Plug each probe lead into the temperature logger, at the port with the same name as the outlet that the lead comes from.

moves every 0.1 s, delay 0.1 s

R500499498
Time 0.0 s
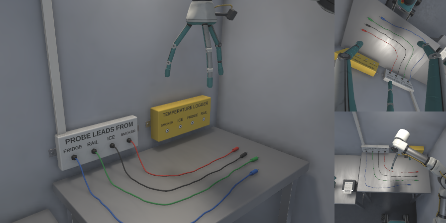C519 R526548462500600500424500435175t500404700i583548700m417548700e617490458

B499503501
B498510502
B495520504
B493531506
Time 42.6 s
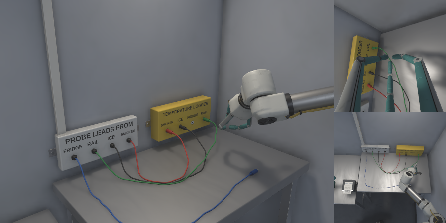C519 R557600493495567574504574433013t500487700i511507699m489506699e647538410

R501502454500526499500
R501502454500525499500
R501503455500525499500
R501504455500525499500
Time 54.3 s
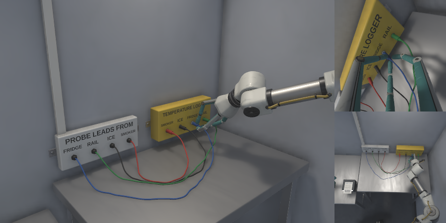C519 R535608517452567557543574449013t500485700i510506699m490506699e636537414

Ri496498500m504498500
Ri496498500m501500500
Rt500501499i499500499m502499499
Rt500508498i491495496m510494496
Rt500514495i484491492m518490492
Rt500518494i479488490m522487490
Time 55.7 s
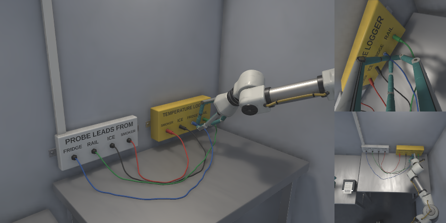C519 R534607518452567557543574449005t500493697i507506699m493508700e633536414

R490496508
hold
hold
hold
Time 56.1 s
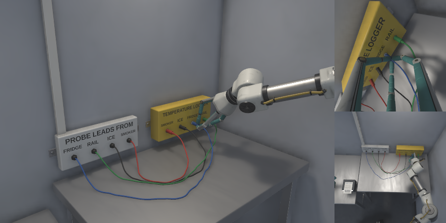C519 R534606519453568556544574448006t500496696i507509699m493511700e631536415

hold
R491497506
R490497506
R490496506
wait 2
R489496506
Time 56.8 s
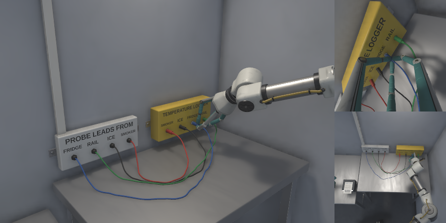C519 R534606519453568556544573448007t500497695i507510699m493512700e631535415

R488495506
hold
R488495506
hold
R488495506502499502500
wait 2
R486494508
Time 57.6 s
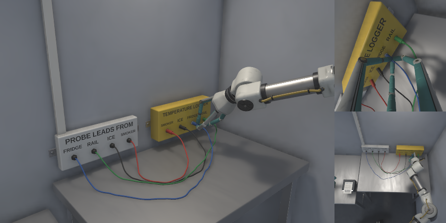C519 R533606519453568556544573448007t500498695i507511699m493513700e630535415

R485494509
R484493509
hold
Rt500501500i483483492m519481491
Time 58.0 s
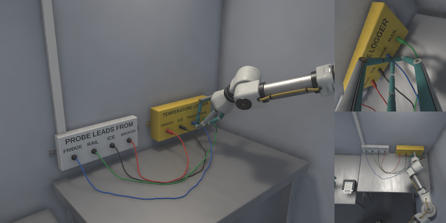C519 R532605520453568556544573448006t500500694i506511699m492513700e629535415

Rt500499501i484484493m517482492
Rt500493503i491488497m510486496
R488496507i492488497
R489497506
R493498502
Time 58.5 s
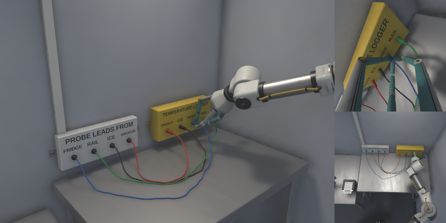C519 R532605520453568556544573448012t500493697i507513699m492514700e629535415

R497500498i491486497
R501502494m509485496
R503502491
R502501492t500502500i489490497m510489496
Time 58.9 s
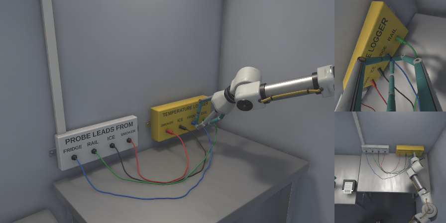C519 R533606519453568556544574448008t500492697i508508699m493510700e631535415

Rt500505498i488493496m511492495
R500498495t500507497i486494495m513493495
Rt500508497i484492494m515491494
Rt500509497i483491493m516490493
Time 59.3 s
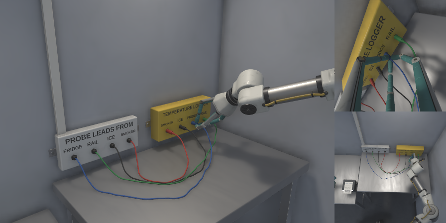C519 R533607518452567557543575449005t500490698i508504699m493505699e634536414

Rt500510497i482491492m517489492
Ri481491492m518490492
Rt500506498i487495494m512493494
Rt500499500i498501498m501500498
Rt500494502i505505500m494504500
Rt500493502i506506501m492505501
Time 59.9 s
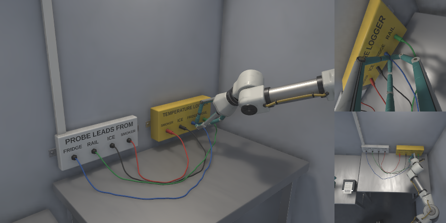C519 R533606518452567557543575449005t500490698i509503699m493503699e634536414

Rt500494502i506506501m493505501
Rt500498500i503502500m497502500
hold
R501498497i499499500
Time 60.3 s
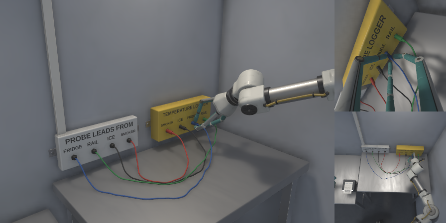C519 R533606518452567557543575449022t500483700i515509699m485508699e634536414

R504493493
R508487488
R513480483
R517475478
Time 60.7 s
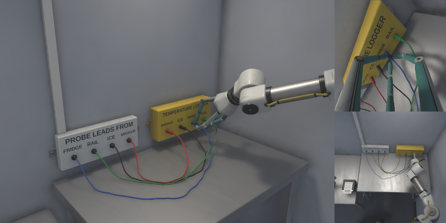C519 R534605516452567557543575449021t500483700i514508700m486508699e636536414

R522469473
R525463468
R527459465
R528459464
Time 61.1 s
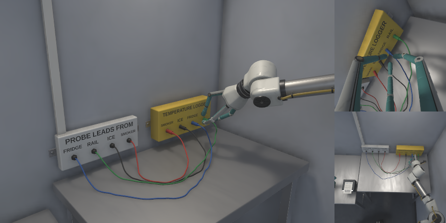C519 R542595508452566557543575450021t500483700i514508700m486508699e651536409

R526462467
R522466471
R515477479
R508486488
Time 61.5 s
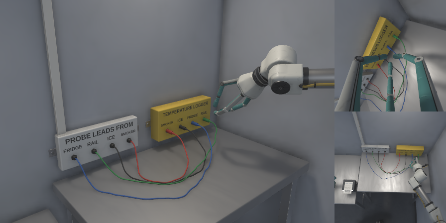C519 R549584499452566557543575450021t500483700i514508700m486508699e660537404

hold
hold
hold
hold
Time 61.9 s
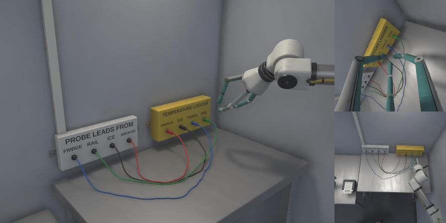C519 R551582497452567557543575449021t500483700i514508700m486508699e662538403

hold
hold
hold
hold
